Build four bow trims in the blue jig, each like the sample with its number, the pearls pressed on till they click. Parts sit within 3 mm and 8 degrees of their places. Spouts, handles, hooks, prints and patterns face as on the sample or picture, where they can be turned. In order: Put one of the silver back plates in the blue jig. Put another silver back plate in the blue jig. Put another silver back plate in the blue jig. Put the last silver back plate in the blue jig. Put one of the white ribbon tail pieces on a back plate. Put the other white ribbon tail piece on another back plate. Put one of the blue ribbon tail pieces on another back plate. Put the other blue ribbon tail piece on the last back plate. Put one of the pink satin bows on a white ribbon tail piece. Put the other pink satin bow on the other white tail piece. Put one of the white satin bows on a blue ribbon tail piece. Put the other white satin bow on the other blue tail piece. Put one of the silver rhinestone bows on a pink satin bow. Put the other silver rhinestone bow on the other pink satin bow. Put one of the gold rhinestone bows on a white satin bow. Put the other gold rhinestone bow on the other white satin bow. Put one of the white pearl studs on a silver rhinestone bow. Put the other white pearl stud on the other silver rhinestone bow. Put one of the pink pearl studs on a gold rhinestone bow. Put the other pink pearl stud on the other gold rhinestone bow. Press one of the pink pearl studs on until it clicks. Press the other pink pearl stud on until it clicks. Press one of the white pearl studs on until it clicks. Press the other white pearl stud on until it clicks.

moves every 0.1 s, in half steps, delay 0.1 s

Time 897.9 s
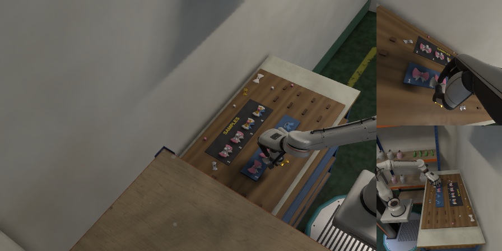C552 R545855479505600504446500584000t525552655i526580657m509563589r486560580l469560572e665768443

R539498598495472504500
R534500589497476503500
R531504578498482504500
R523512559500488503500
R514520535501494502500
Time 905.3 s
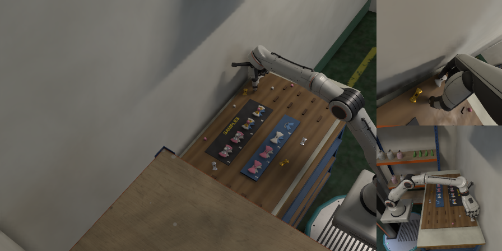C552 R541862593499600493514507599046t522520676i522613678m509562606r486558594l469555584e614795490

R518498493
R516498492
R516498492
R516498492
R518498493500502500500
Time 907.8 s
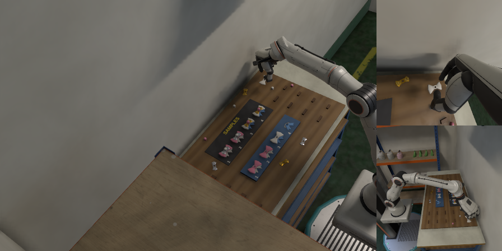C552 R551855596500600496471504596018t523536655i525590657m509562605r486558594l469555584e626785486

R509508508503468503500t500506500i500498500
R508510506503468503500t500497500i500499500
R507512505503466503500t500499499i500496499m500500498r500500498l501500498
R505512503503466503500t500502500i500499500m499500500r500499500l501500500
R505512503503466503500t500506500
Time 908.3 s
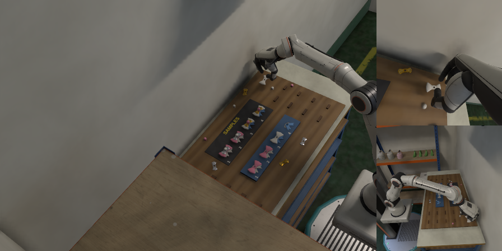C552 R552858599500600498442502581012t524540654i525586657m509562604r486557593l470555583e630784488

R503514500501466502500t500503500i500499500m500500501r500500501
R503516500501466502500t501503498i501496498m500500497r500501497l500501498
R502520499501470502500t500499500i500499500m500500501r499500500l500500501
R502524499501478502500t500502499i500498499m500500499r500500499l500500499
R502514499500488500500t500501501i499502501m500500502r500500502l500499502
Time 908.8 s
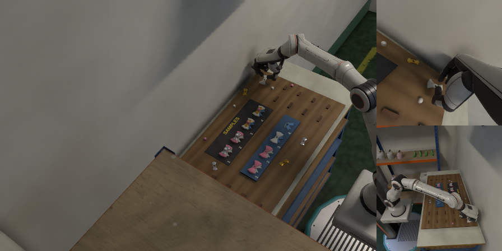C552 R553863599500600500420500560006t524545654i526585656m509561604r486557593l470556584e632787493

R502504499
hold
hold
R499504498
R496510501
R497514500498500501500
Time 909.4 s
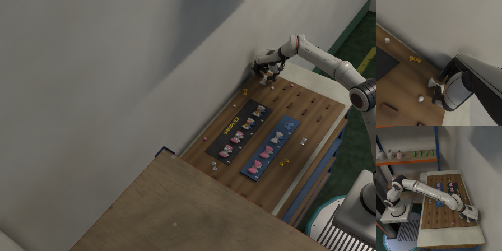C552 R553865599500600500418500557006t524547655i525586657m509561605r486557594l470555585e631788494

R499512498
R502506499
R502502499
R502500499
hold
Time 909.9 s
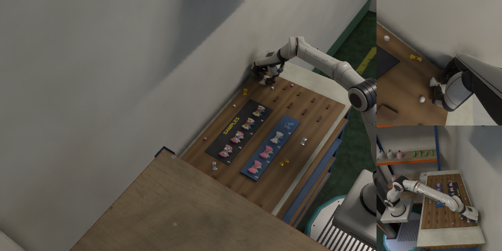C552 R552868600500600499418500557006t524547655i525586657m509561605r486557594l470555585e631789495

hold
Rt500503500i500497500
Rt500505500i501495500
Rt500505500i501495500
Rt500504500i501494500
Rt500503500i500495500
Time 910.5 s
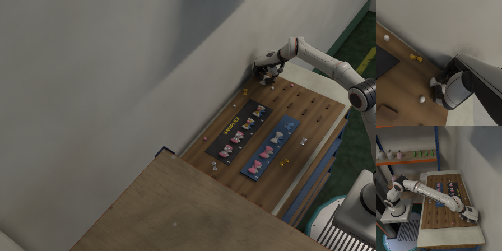C552 R552868600500600499418500557000t524551655i526582657m509561605r486557594l470555585e631789495

Rt500498500i500498500
Rt500500499i500498498r500500499l501501499
Rt501503498i501496497m500500496r500500496l501501496
Rm500500495
R500490497t501505498i501495498r500500496l501501496
R500482497m500500495r500500496l501501496
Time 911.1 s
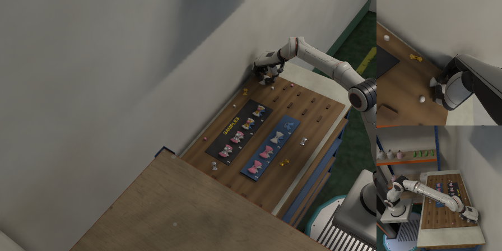C552 R552868600500600499418500557000t525551655i526580657m509562601r486557590l470556581e631789495

R502476499t500505498m500500496r500500496
R502472496m500500496r500501496l500501497
R502462490m500500496r499501496l500501497
R505454478500502500500
R512458454m500500496r499501496l500501497
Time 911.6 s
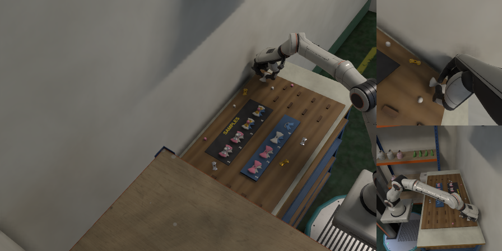C552 R552861598499600500418500557000t525551655i526580657m509562595r486558584l470558576e632787494

R515466430500502500500m500501496l500501497
R521478413502504499500
R524490403m500502498r500502498l500501498
R524498397499504498500
R524500397
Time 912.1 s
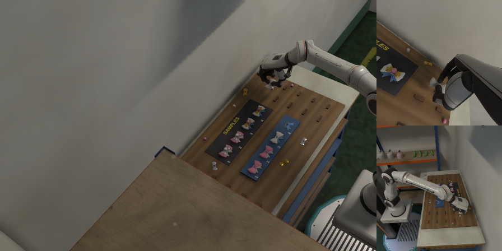C552 R557855577499600501420499560000t525551655i526580657m509563590r486559580l469560572e639775476

R525498394499504498500
R524498397499504498500
R524498397496504498500
R524500397496504498500
R523500398
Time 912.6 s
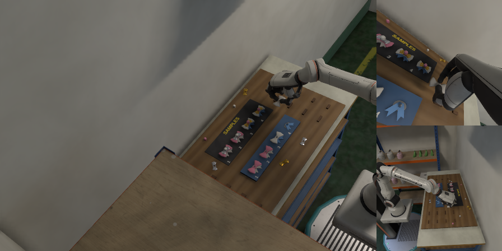C552 R564855549499600501423499564000t525551655i526580657m509564590r486560580l469560572e652768453

R522500407499502498500
R521502418497504497500
R517508432
R509516454
R504524476497500500500
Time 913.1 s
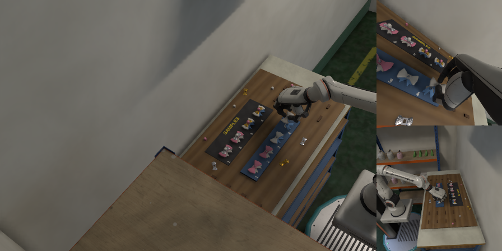C552 R569857527500600501425499566000t525551655i526580657m509564590r486560580l469560572e665768436

R502516493
hold
hold
hold
R500500500
hold
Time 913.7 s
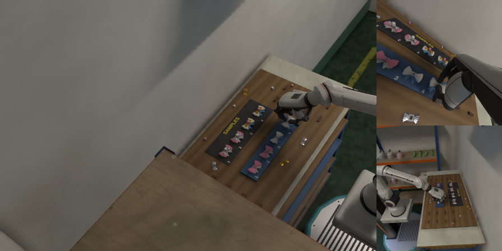C552 R570859525500600500425500566000t525551655i526580657m509564590r486560580l469560572e667768435

R500500500499500498500
R498504501497500497500
R497506503497500497500
R500508503
R501508502
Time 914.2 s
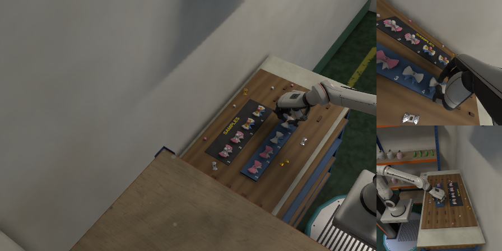C552 R569860525502600498425503566000t525551655i526580657m509564590r486560580l469560572e665768437

R502508499
R502508499
R502506499
R500508500
R500510500
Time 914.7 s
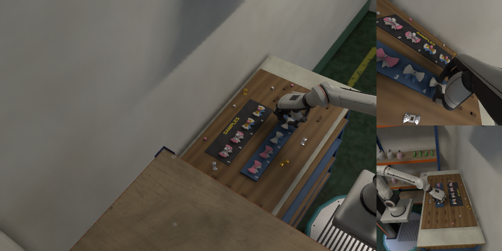C552 R569863525502600498425502566000t525551655i526580657m509564590r486560580l469560572e665768437

R503510500
hold
R500500500
hold
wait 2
R502500499t500504498i500497499r500501499
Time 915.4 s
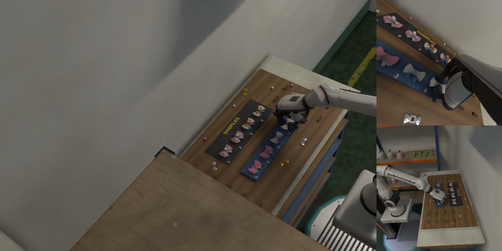C552 R569864525502600499425502566000t524551655i526580657m509564590r486560580l469560572e664768438

R502502499t500501499i500499499r500501500
Rt500499500i500501500r500499500
Rt500498500r500499500
R501498502t500497500i500503500
R501494502t500495500i499506500m500499505r500499503l500499502
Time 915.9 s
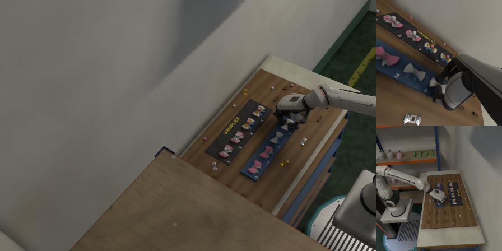C552 R569865525502600499425502566001t524550655i526580657m509564590r486560580l469560572e664768438

R500488500t500497500m500499508r500498508l501497508
R500482500t500499500m500500508l501498505
R500476500m500500509l501498508
R496472498m500500503r500500503l501499506
R480470488499496498500m500500503r500500503
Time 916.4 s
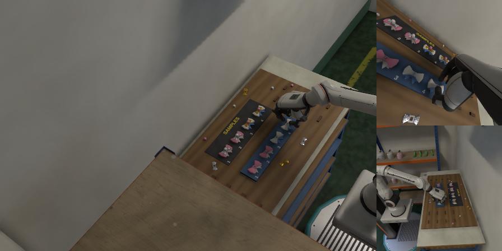C552 R569861525502600499425502566007t524546655i525586657m509563600r486558588l469557580e665768437

R461470478499490498500m500500503r500500503
R439478467498484501500m500499505r500500503l500499501
R424488459498480501500m500500503r500500503
R411496452497476503500m500500502
R404498447497474503500r500500502
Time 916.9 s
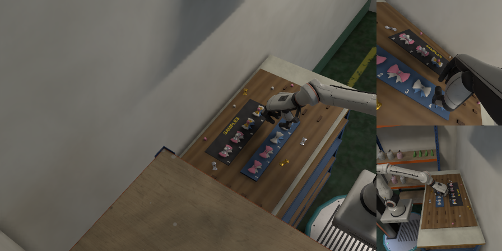C552 R554855517503600498417503556006t524547655i525587657m509562605r486557593l469555584e662767440

R404500447497474503500
R404500447497474505500
R404502447497474505500
R404500447497474505500
R406500448497476505500
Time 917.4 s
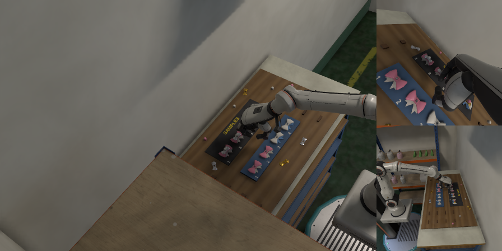C552 R528855502503600497406504533006t524547655i525587657m509562605r486557594l469555584e649768449

R406500448497476505500
R404500447497474505500
R404500447497474505500
R406502448495476507500
R411508452496476508500
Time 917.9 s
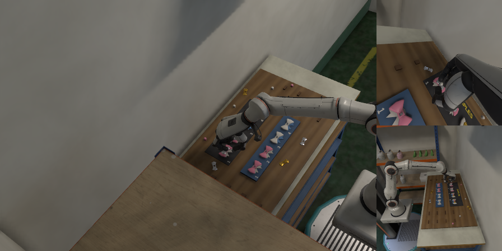C552 R501855487502600495400503509006t524547655i525587657m509562605r486557594l469555584e630772455

R429520460498480507500
R446532469498484504500
R470538483498490504500
R489538493
R500522500498500504500
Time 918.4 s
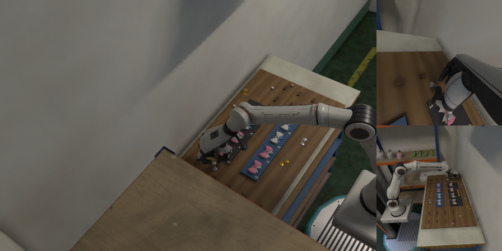C552 R486863479501600495400501494006t524547655i525587657m509562605r486557594l469555584e615780458

R501506502
hold
hold
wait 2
R504498502
hold
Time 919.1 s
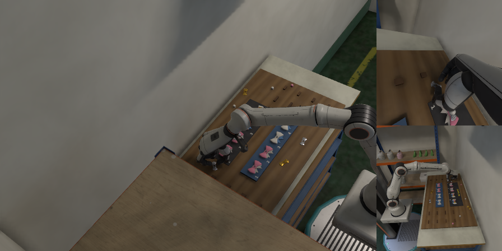C552 R485865479500600494400499494006t524547655i525587657m509562605r486557594l469555584e614780458

hold
hold
R500504497
R499512496
R499514496
R500512500
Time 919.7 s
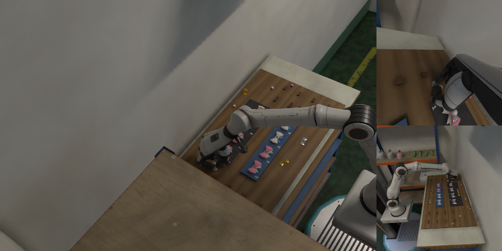C552 R485867478500600494400499494006t524547655i525587657m509562605r486557594l469555584e614780459

R501508502
R504508502
hold
hold
R503502500t500503500i500497500
Rt500505500i500495500
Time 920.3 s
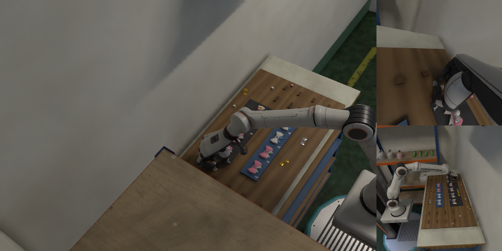C552 R485869478499600494400499494006t524547655i525587656m509562605r486557594l469555584e613781459

hold
Rt500504500i500495500
Rt500503500i500495500
hold
Rt500499500i500499500
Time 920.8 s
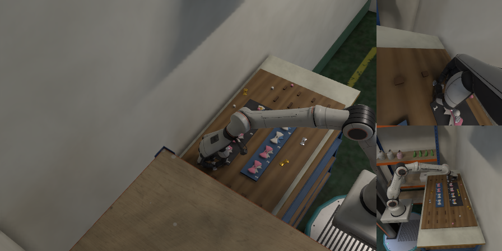C552 R485869478499600494400499494000t524552655i526582656m509562605r486557594l469555584e613781459

Rt500501498i500498498m500500499r500500499l501501499
Rt501503497i501496497m500499495r500500496l501501496
Rt501505498i501495498
Rm500500495r500500496l501501496
R503494500m500500495r499500496l501501496
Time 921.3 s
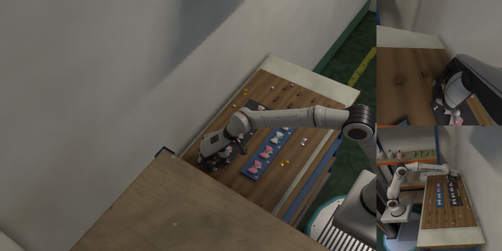C552 R485869478499600494400499494000t525552654i526581656m509561601r486557590l470556581e613781459

R503486500i501494498r499500496
R503476500t501506497m500500496r500501496l500501497
R506468501498502501500m500500496r500501496l500501497
R513458500498508501500
R523450497500516500500t500506497m500500496r500501496l500501497
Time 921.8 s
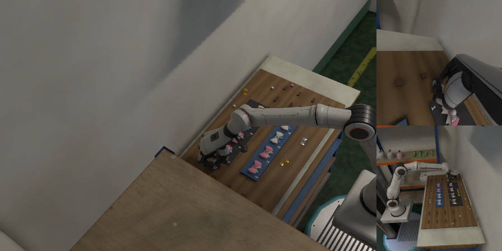C552 R485864478499600493400499496000t525552655i526581657m509562594r486558584l470558576e615780458

R543456493502526499500
R562466490502534499500m500501497r500501497l500501498
R571478488500536500500m500502498r499502498
R574490489502536499500
R576498489502536499500
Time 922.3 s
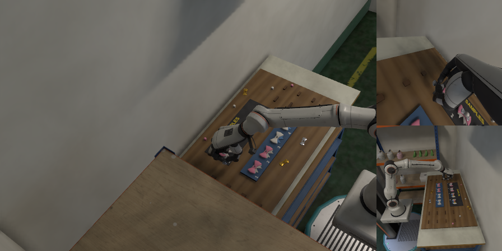C552 R499855476497600493403498524000t524552655i526581657m509563590r486560580l469559573e630772452

R575498487502536499500
R575498487500536497500
R575500487500536497500
R574504489500534497500
R568510491500530497500
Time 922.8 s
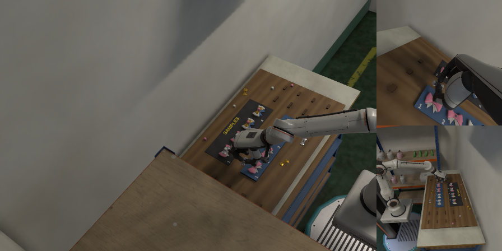C552 R519855473494600495417498556000t524552655i526581657m509564589r486560580l469559573e650768445

R549520493502520496500
R527528496502508496500
R512522498500502497500
hold
hold
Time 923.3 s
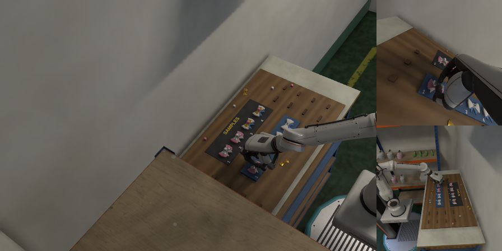C552 R528860472494600496425498566000t524552655i526581657m509564589r486560580l469559573e658767444

hold
R501500502499504498500
R501500502499508498500
R501504502
R503506500
R503508500
